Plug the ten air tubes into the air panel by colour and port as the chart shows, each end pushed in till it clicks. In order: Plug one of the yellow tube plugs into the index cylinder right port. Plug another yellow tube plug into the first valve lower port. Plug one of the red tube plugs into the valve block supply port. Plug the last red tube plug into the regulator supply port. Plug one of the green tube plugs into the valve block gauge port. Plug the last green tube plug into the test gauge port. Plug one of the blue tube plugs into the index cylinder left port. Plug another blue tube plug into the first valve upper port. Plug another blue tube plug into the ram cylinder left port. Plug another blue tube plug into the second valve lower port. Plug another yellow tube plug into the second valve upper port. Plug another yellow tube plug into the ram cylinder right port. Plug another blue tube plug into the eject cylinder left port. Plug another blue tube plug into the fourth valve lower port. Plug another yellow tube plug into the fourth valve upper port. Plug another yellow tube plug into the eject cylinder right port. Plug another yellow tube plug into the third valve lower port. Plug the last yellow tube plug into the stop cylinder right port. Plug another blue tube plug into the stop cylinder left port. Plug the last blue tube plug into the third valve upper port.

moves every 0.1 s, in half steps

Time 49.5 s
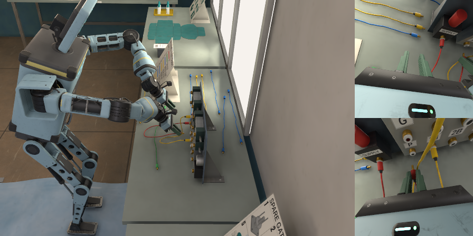C538 R507791599564577501501501400012e440709540 L500780643564577501501500400026e435700703

R524496490e502494506
R526498490
R522498494
R516500498
R514498500
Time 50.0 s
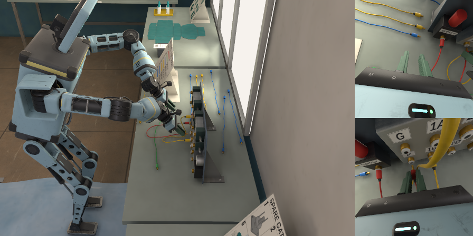C538 R513790597564577501501501400012e440709541 L500780643564577501501500400026e435700703

R512500500
R512500500
R514500500
R516500500
hold
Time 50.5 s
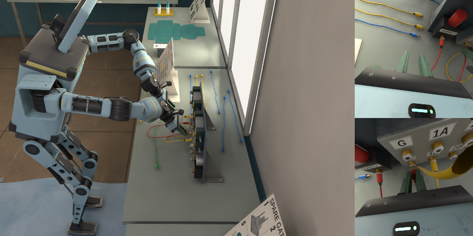C538 R515790597564577501501500400012e440710543 L500780643564577501501500400026e435700703

R512500498
hold
hold
R518496498500500496500
R526494496
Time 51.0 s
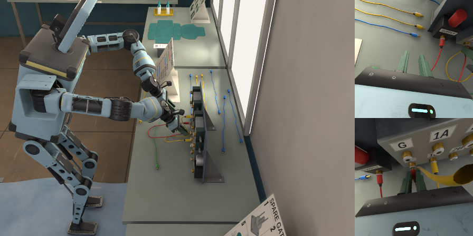C538 R516790597564577501501500400012e440711544 L500780643564577501501500400026e435700703

R534492494500500494500
R540492492500500490500
R544490492
R544488490500502490500
R542488490
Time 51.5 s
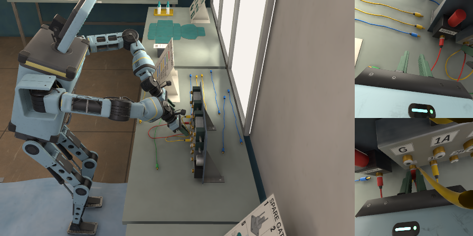C538 R518790597563577502501501400012e440712544 L500780643564577501501500400026e435700703

R538490490
R520494496500502494500e502494504
R502500500500502496500e502492500
R498502502
R498502502500500498500
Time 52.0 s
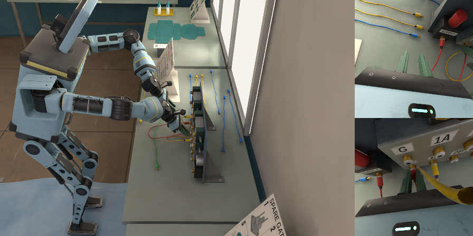C538 R518790597564577501501501400012e441710544 L501780644564577501501500400026e436700703

hold
hold
R498502502500500500514
hold
hold
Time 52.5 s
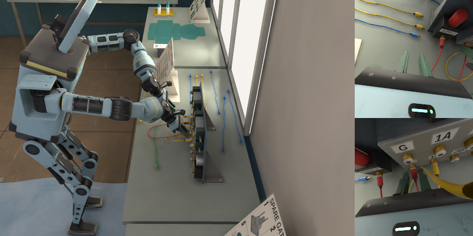C538 R517791598564577501501501400026e441711544 L500781644564577501501500400026e436700703

hold
R500498498 L502496500
R492490498 L508480504500496500500
R482478500 L518462510500490500500
R470462506 L526442514500486498500
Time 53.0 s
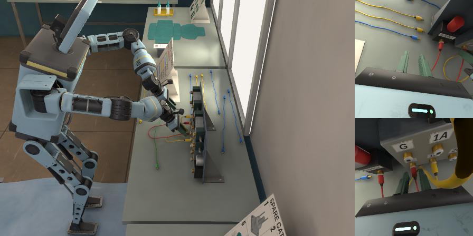C538 R515788598564577501501501400026e441709542 L502776644564577503504500400026e435698703

R460448512 L532428516500482498500e500460492
R450438530 L536418518500478500500e500454486
R444434542 L536416522500476500500e498458488
R438428536 L530424528500472500500e498464488
R434424518e494440486 L522436530500468500500
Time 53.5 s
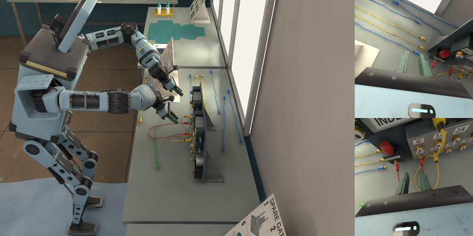C538 R503773604564576501501501400026e440696539 L510757649563577514522500402026e435688701

R434420504500506500500e492440486 L512452528500468500500
R438422500500514500500e490442492 L504466526500468500500
R450436498500524502500 L496484530500466500500
R464452498500532502500 L490494530502466498500
R472464498500536502500 L486502530502468500500
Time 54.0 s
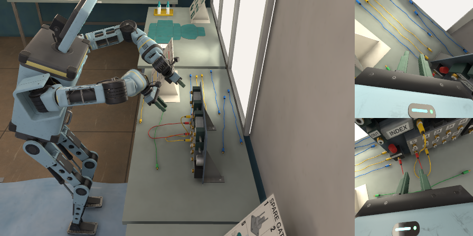C538 R487753605564577491485501401026e438683539 L511748658554577535554500416026e436684697

R476466496500536500507 L486500530500468500500
R476470492498536500500 L486498528500466500500
R476476490498536500500e498482530 L484500528500466500500
R476486480500536500500 L484502528500468500500e502500492
R474498470500536500500 L482506528500468498500e502500492
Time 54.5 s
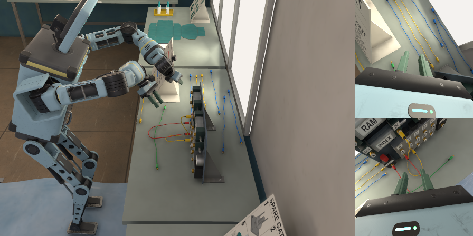C538 R480746602557576470453500412033e438680546 L507748666541577549577500436026e436686695

R474508460500536500500 L478514526500468498500
R474522452500536502500 L470530526500468500500
R476534440500536502500 L462548528500468500500
R474544432500536500500 L458562526500468500500
R474554424500536500500 L454574522500472500500e504536504
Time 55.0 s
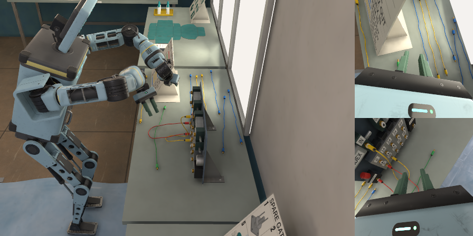C538 R473753588543577453426500433033e439684542 L498758673525577559593499462026e437691696

R474560418498536500500 L452580518500476500500e502538506
R474564414498534500500 L452584514500480500500e502542506
R476562418500532500500e496532454 L454582512500484500500e500544504
R478556428500530500500e494528460 L460574512500486500500e500542504
R480546440500526500500e494524466 L468560510500488500500e498534502
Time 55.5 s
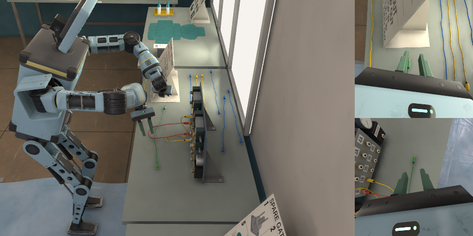C538 R467769566527576441409500459033e438693530 L486779677514576563598499480026e437702697

R484538454500518502500 L474548508500490502500
R492522468500512500500 L482530506500492500500
R494514482500508500500 L490518504
L496506502
L500500500
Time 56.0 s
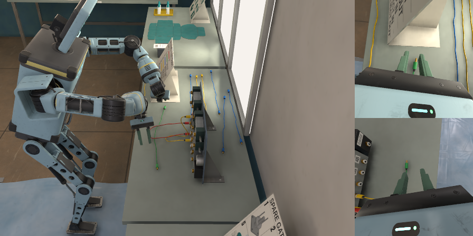C538 R464775558520576439405500469033e437697525 L482787678510576564599500485026e437707697

hold
hold
B501495500
B502487500
B504480500
B504477500
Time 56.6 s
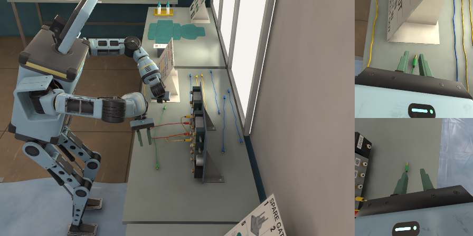C538 R465774555520576438405500469033e438697521 L482787675510577564599500485026e438707693

B503481500
B502489500
hold
hold
hold
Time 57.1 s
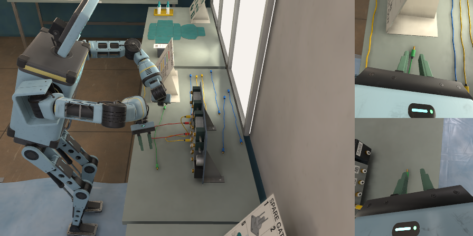C538 R466775548520576439405500469033e439697515 L484787668510576564599500485026e439707687

hold
hold
hold
hold
R512512500
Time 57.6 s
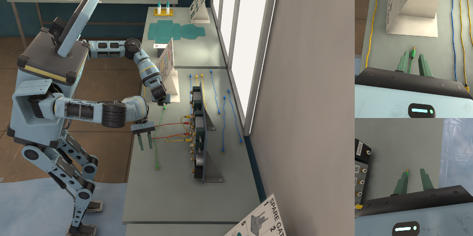C538 R466775548520576439405500469033e439697515 L484787668510576564599500485026e439707687

R524524500
R536536500
R544542500
R540540500
R532530500
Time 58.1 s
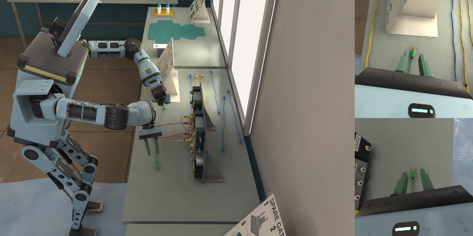C538 R475784548519576438405500470033e441703520 L484787668510576564599500485026e439707687

R522520500
R514512500
R506506500
hold
hold
hold
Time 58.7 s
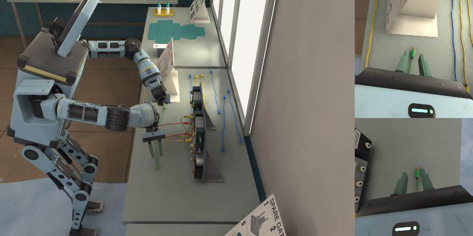C538 R479787548520576439405500469033e441706521 L484787668510576564599500485026e439707687

hold
R500520496 L502518510
R500538490e500516504 L504536518
R498548488500498500500 L506546522
R500544490 L506542518
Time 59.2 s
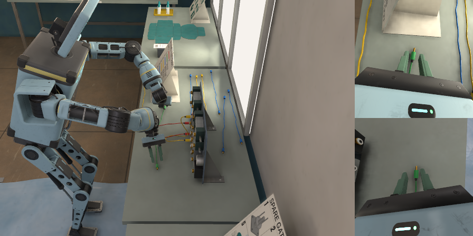C538 R478795546520577439405500469033e441709522 L485795672509576564599500486026e439711688

R498540494 L502536512
R500530496e496528500 L502526506
R500520498e494526496 L502518502
R500512498e496520494 L500512500
hold
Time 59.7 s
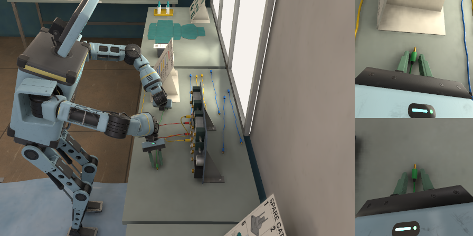C538 R478801546520577439405500469033e440716522 L485800673510576564599499485026e438715687

R500504498 L498504500
hold
R500504498500500500467 L498504500498500502474
hold
hold
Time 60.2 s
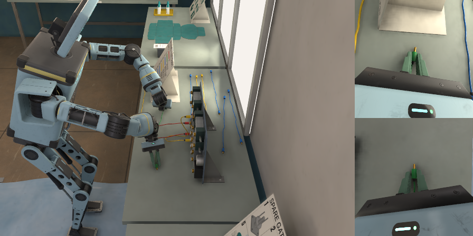C538 R478801546520576439405500469013e440716521 L485800673509577564599500485012e438715687

L502504500500500500500
R504504500
hold
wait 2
R502486500 L502482500
R500464502 L500458498e502466510
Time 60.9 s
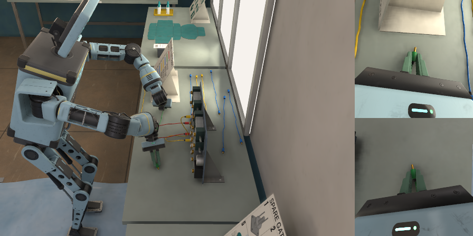C538 R478799546520577439405500469012e440716521 L485798673509577563599500485012e438715688

R490442502 L482436498
R474436502 L456436496
R448454502 L426456498
R426474502e494482474 L410476495e488476538
R416488498500498500500e494488476 L426482480500510502500e494480518
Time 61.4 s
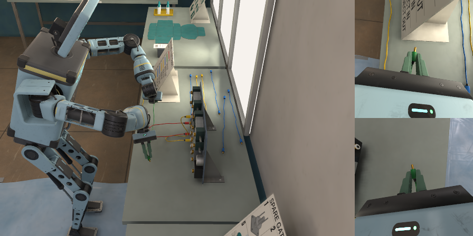C538 R466787546521577439405501468012e439708514 L469785672511577563599500484012e436704697

R422490496500492500500e492490476 L458476460500522502500e502480496
R458494490500484502500 L504472446500530500500e510480472
R500496486498476502500 L542472438500534500500
R528496484500470500500 L560474436500536500500
R538498484500468500500 L560474434500536500500
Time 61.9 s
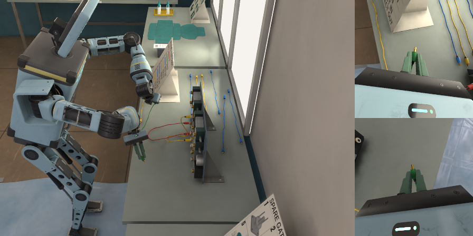C538 R461785543533577445414500449012e437704508 L475778656528577557590500455012e438699690

R540498484500470500500 L556472434500536500500
R542498484500470500500 L552472434500538500500e508480462
R542496486500470500500e482502464 L546474436500538500500e506478464
R542496486500470498500 L540474436500536500500e504480468
R540498484500470498500 L534472434500536500500
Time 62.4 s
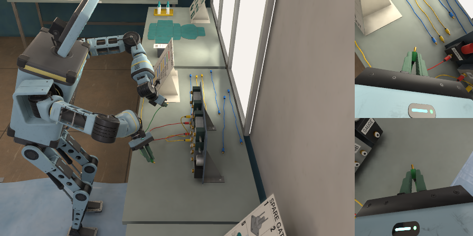C538 R473785539547577456431501427012e433703500 L488770638546577545569501428012e440694680

R540496484500468500500 L526472432500536498500
R540496486500468500500 L520474434498536498500
R540498486500470500500e480498468 L514472434498536500500
R540498486500470500500e476508464 L508472434500536500500e500478480
R540496486500470500500 L502474432500536500500e498476482
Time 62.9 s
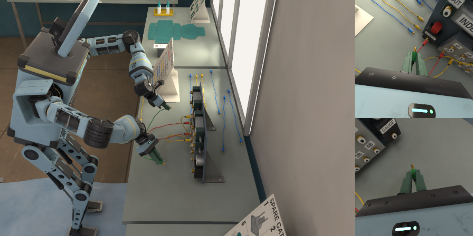C538 R484784535557577471455500411012e428701491 L492763620559576526541500409012e441690674

R540496484500470498500 L498472432500538500500e498480484
R538496486500470500500e476504470 L494474434500536500500e498484486
R538498486500470500500e474514468 L494478434500536500500e498486484
R538496486500470500500 L502484434500536500500
R538498486500470500500 L526516446500530500500
